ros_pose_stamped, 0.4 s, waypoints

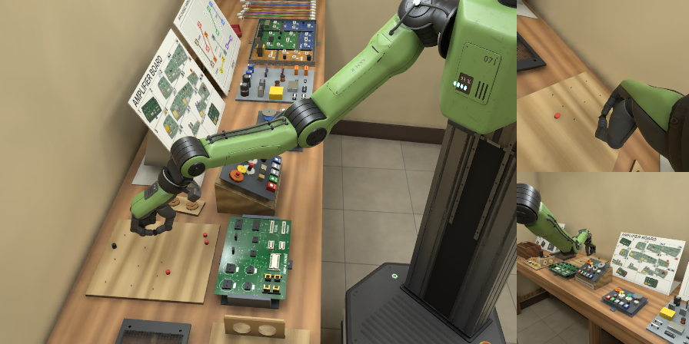R 697 -354 60, 0 0 -100, 89 -46 0, 0, tips 18 35 106, 19 55 108, 6 45 64, -10 42 57. Base. Camera 983 417 894, -47 -61 -64, -78 62 -2
pose: {position: {x: 0.6974, y: -0.3537, z: 0.0603}, orientation: {x: -0.853, y: -0.522, z: 0.002, w: 0.000}}
gripper: {position: 0.0001}
thumb: {thumb_x: 0.0176, thumb_y: 0.0347, thumb_z: 0.1061}
index: {index_x: 0.0187, index_y: 0.0550, index_z: 0.1081}
middle: {middle_x: 0.0064, middle_y: 0.0446, middle_z: 0.0644}
ring: {ring_x: -0.0099, ring_y: 0.0422, ring_z: 0.0570}
base: {forward: 0.0000, left: 0.0000, turn_left: 0.000}

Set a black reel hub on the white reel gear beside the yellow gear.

pose: {position: {x: 0.7100, y: -0.3180, z: 0.2174}, orientation: {x: -0.836, y: -0.549, z: 0.000, w: 0.003}}
gripper: {position: 0.0000}
thumb: {thumb_x: 0.0181, thumb_y: 0.0384, thumb_z: 0.1041}
index: {index_x: 0.0193, index_y: 0.0509, index_z: 0.1060}
middle: {middle_x: 0.0064, middle_y: 0.0446, middle_z: 0.0643}
ring: {ring_x: -0.0099, ring_y: 0.0422, ring_z: 0.0569}
